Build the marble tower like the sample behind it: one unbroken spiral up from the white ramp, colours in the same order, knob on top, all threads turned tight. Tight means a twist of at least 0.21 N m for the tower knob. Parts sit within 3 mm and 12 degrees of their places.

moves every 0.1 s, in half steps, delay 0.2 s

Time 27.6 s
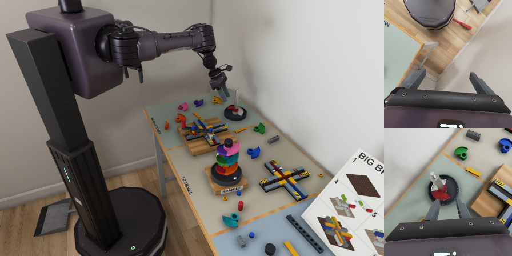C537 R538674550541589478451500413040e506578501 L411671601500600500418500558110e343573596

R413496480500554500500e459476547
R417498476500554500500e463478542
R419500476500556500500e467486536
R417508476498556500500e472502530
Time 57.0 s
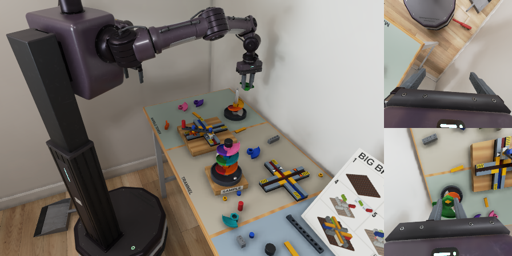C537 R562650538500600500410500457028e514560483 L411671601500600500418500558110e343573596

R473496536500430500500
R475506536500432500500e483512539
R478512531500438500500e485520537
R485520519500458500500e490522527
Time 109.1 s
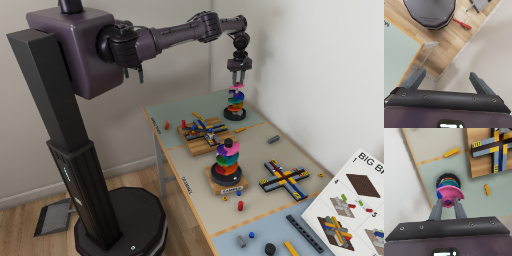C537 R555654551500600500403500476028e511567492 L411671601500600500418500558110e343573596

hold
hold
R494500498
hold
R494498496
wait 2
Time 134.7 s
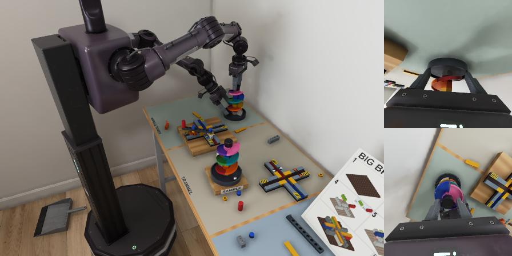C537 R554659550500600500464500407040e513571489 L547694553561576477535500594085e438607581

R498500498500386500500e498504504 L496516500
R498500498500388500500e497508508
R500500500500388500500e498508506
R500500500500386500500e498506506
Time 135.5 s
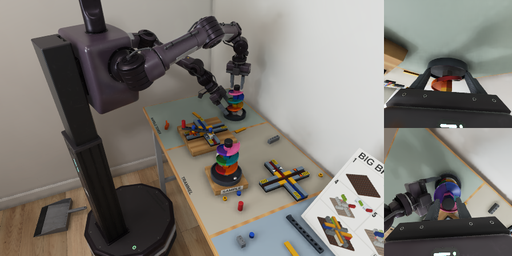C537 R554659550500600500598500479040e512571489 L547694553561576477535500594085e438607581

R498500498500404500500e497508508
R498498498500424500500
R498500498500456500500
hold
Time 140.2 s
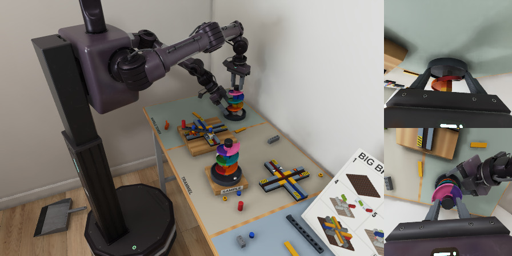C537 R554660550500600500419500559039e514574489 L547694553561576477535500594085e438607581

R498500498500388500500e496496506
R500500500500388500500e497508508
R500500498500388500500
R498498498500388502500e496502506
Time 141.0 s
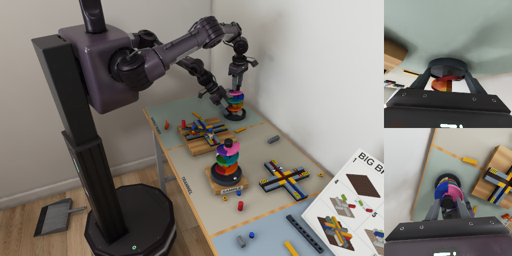C537 R554659550500600500454500411039e513571488 L547694553561576477535500594085e438607581

R498500498500388500500e497506508
R500500500500388500500e495504508
R500500500500388500500e498508506
R498500498500386500500e497508508
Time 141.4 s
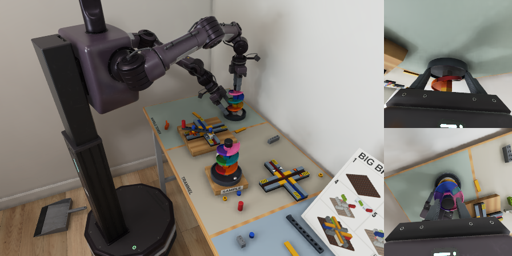C537 R554660550500600500538500407039e513571489 L547694553561576477535500594085e438607581

R498500498500386502500e498506504
R498498498500386502500e498506504
R498498498500388500500
R498500498500388500500e498506506
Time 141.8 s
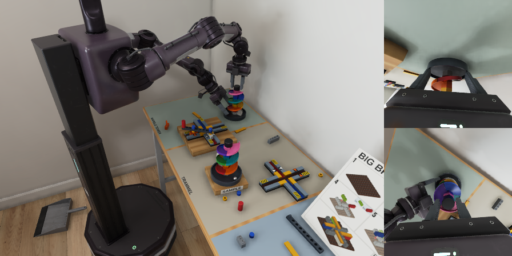C537 R554659550500600500595500469039e513571488 L547694553561576477535500594085e438607581

R498500500500390500488e499514508
R500502498500404502500
R500500498500424500500
R498498498500456500500e495502508
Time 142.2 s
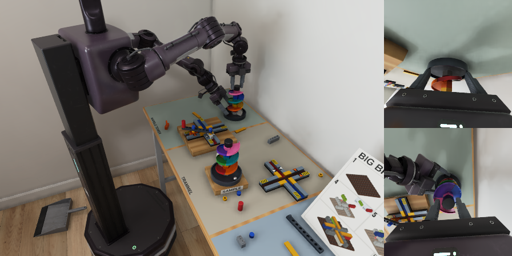C537 R554660550500600500588500547039e513571489 L547694553561576477535500594085e438607581

hold
hold
R498500498500500500494
hold
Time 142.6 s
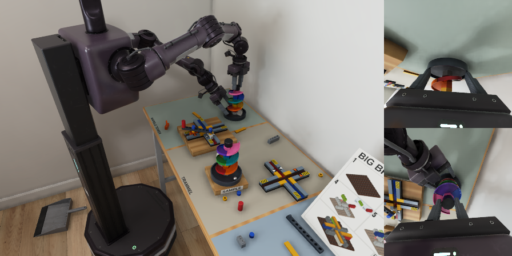C537 R554659550500600500577500564031e512570489 L547694553561576477535500594085e438607581

hold
R498500498500532500500
R498500498500566500500
R498500498500590500500
R498500498500604500500
R498500498500612500500
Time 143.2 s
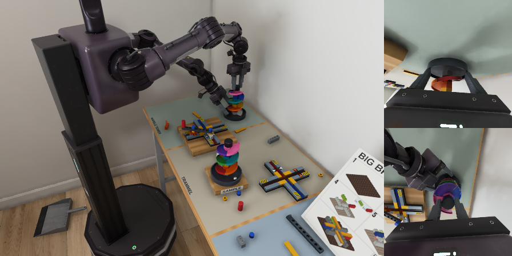C537 R554659550500600500594500535031e513573488 L547694553561576477535500594085e438607581

R498500498500614500500e499520508
R498500498500612500500e495506510
R498500498500612500500
R498500498500612500500e495504510
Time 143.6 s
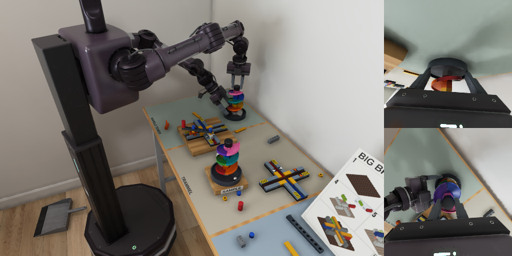C537 R554659550500600500588500453031e514576488 L547694553561576477535500594085e438607581

R498500498500614500500e495500508
R496500498498614500500e495506508
R496500498498614500500e495506508
R496500498498612500500e493502510
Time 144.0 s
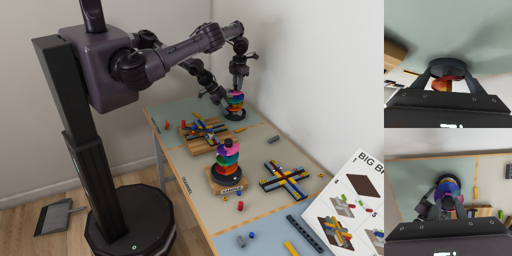C537 R554659550500600500521500402031e514576488 L547694553561576477535500594085e438607581

R496500498498612500500e493502510
R496500498498614500500
R496500498500614500500e495508514
R498500498500612500500e493500512
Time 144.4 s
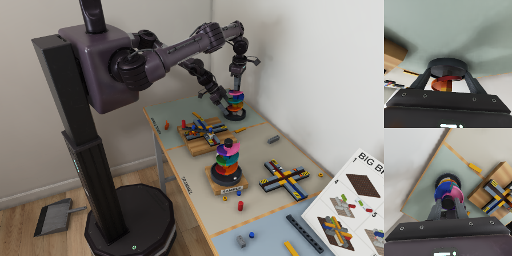C537 R554660550500600500440500420031e514576488 L547694553561576477535500594085e438607581

R498500498500612500500e493500512
R498500498500614500500
R498500500500614500500e495508510
R498500500500612500500e493502512
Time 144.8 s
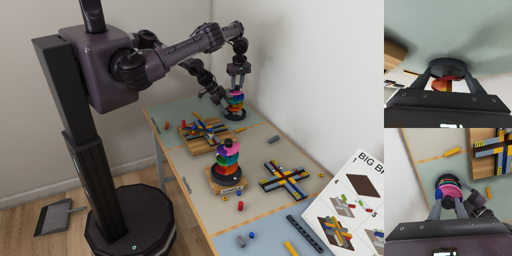C537 R554660550500600500400500494031e514576488 L547694553561576477535500594085e438607581

R498500500500612500500e495504508
R498500498500614500500e495504510
R498500498500610500510
R498500498500596500508
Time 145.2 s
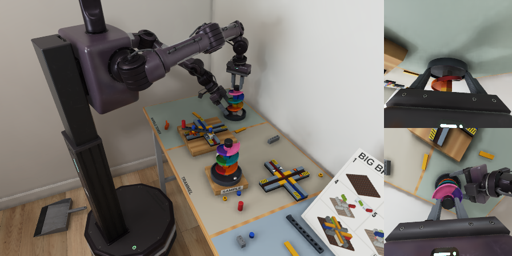C537 R554660550500600500431500572031e514576488 L547694553561576477535500594085e438607581

R498500498500576500500
R498500498500544500500
hold
R496500500500502500500
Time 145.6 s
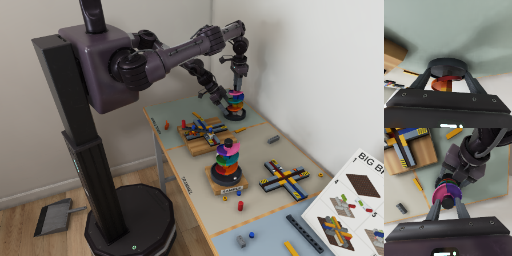C537 R554660550500600500489500599040e515579488 L547694553561576477535500594085e438607581

hold
R498500498
hold
hold
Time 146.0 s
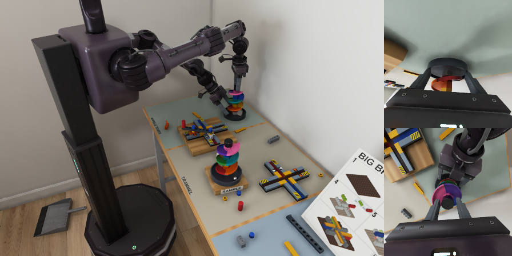C537 R554660550500600500492500600039e515579489 L547694553561576477535500594085e438607581

R498500498500468500500e493492508
R498500498500434500500
R498500498500410500500
R498500498500396500500
R498500498500390500500
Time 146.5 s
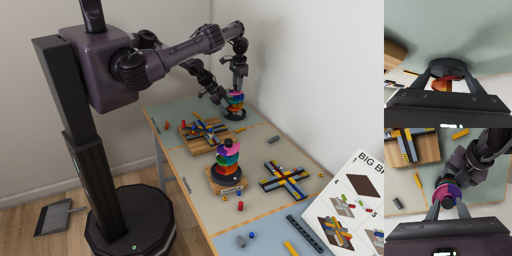C537 R554660550500600500450500587039e514576489 L547694553561576477535500594085e438607581

R498500498500388500500e489478507
R498500498500386500500
R498498498500388500500e496498506
R498500498500388500500e497510510
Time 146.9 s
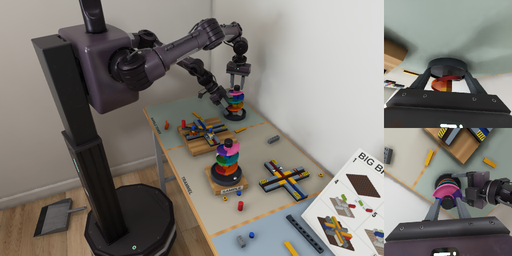C537 R554660550500600500402500519039e513571488 L547694553561576477535500594085e438607581

R500502498500388500500e497508508
R500500500500388500500e495504508
R498500498500388500500e495502510
R498500498500386500500e497508508
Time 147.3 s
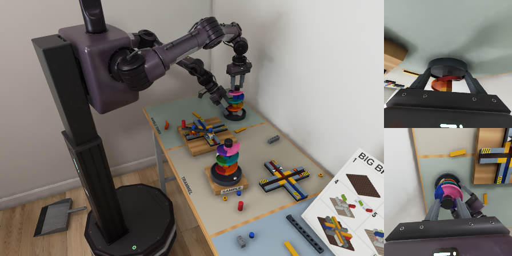C537 R554660550500600500421500438039e513571488 L547694553561576477535500594085e438607581

R498498498500386500500e497506508
R498500498500388500500e497506508
R498500498500388500500e497506508
R500502498500388500500e497508508
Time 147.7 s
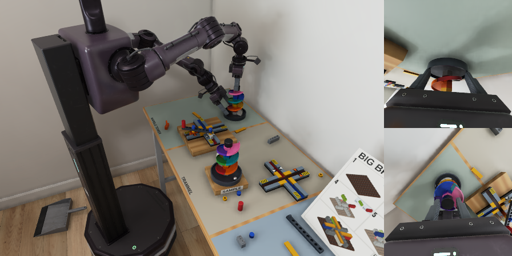C537 R554660550500600500496500400039e513571488 L547694553561576477535500594085e438607581

R500500498500386502500e498510506
R498500498500388502500
R498500500500388500500e495502508
R498498500500386500500e498508506
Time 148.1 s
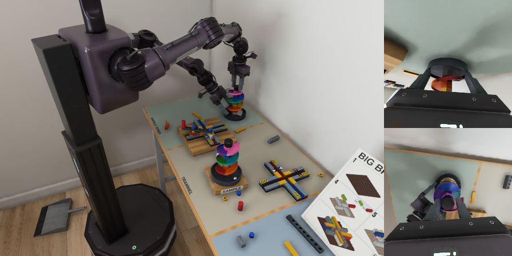C537 R554660550500600499573500432039e513571489 L547694553561576477535500594085e438607581

R498500498500386500500e500512506
R498500498500388500500e500508504 L496516500
R498500498500390502487
R500500498500404502500e495506508 L496514500
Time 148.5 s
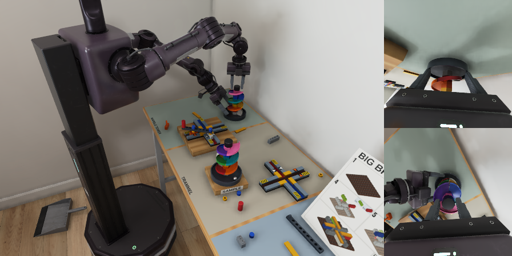C537 R554660550500600499599500511039e513572488 L547694553561576477535500594085e438607581

R500500498500424500500
R498502498500456500500
L496516500
hold
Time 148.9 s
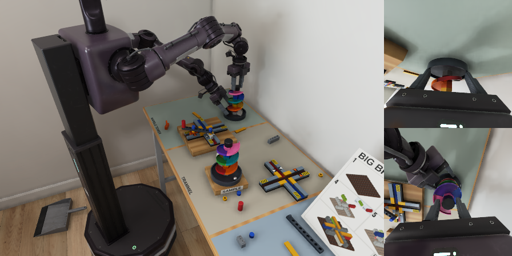C537 R554660550500600500578500563031e512571488 L547694553561576477535500594085e438607581

L496514500
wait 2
R498500500500532500500
R498500500500566500500
R498500500500590500500
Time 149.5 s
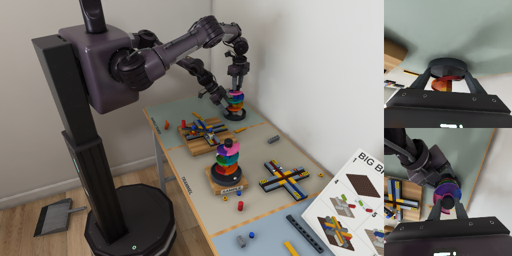C537 R554660550500600499583500556031e513571489 L547694553561576477535500594085e438607581

R498500500500604500500
R498500500500612500500
R498500500500614500500e500516506
R498500500500614498500
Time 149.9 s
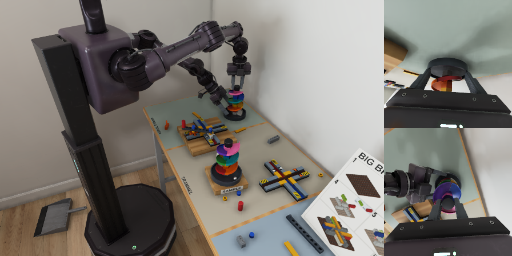C537 R554660550500600499599500484031e514576489 L547694553561576477535500594085e438607581

R498500500500614498500e500508502
R498500500500612498500e498500502
R498500498500612500500e496500506
R498500498500614500500
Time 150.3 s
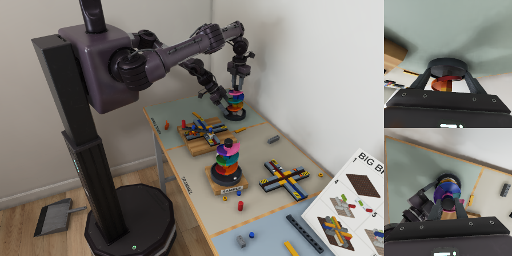C537 R554660550500600500552500414031e514576488 L547694553561576477535500594085e438607580

R498500498500614500500e498506506
R498500498500614500500e495500508
R498500498500612500500e495504510
R498500498500612500500e495506510
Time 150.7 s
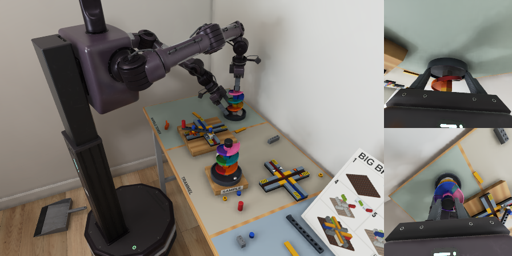C537 R554660550500600500468500405031e514576488 L547694553561576477535500594085e438607581

R498500498500614500500e495504510
R498500498500614500500e495504510
R498500498498614500500e495508508
R498500498498614500500e495508508
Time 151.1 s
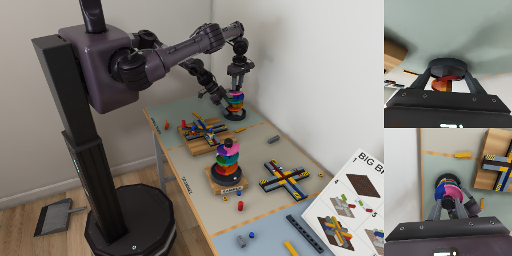C537 R554660550500600500407500462031e514576488 L547694553561576477535500594085e438607581

R498500498500612500500e495504510
R498500498500612500500e495504508
R498500498500614500500e495502508
R498500498500614500500e495504510
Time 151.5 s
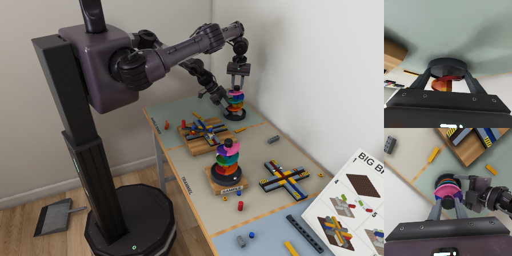C537 R554660550500600500411500546031e514576488 L547694553561576477535500594085e438607581

R496500498500610500510
R496500498500596500508
R496500498498576500500
R496500498500544500500
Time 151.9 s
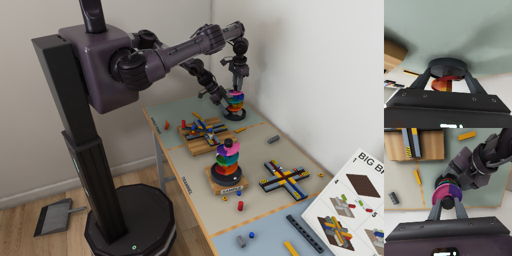C537 R554660550500600500472500596031e515578488 L547694553561576477535500594085e438607581

R496500498500514500500
hold
hold
hold
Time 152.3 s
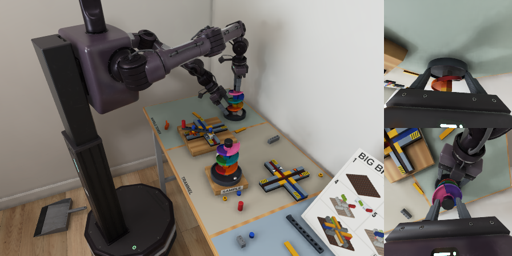C537 R554660550500600500491500600039e515579488 L547694553561576477535500594085e438607581

hold
R498500498500470500500
R498500498500436500500e491488511
R498500500500410500500
R498498500500394500500
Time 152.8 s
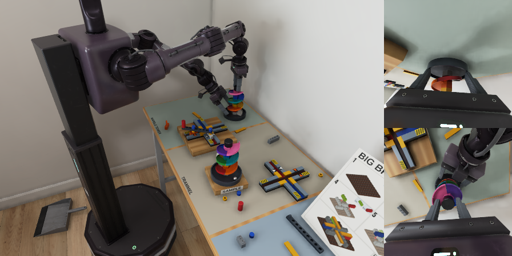C537 R554660550500600500468500595039e514578488 L547694553561576477535500594085e438607581

R498498498500388500500
R498500498500388500500
R500500498500388502500
R498500498500388502500
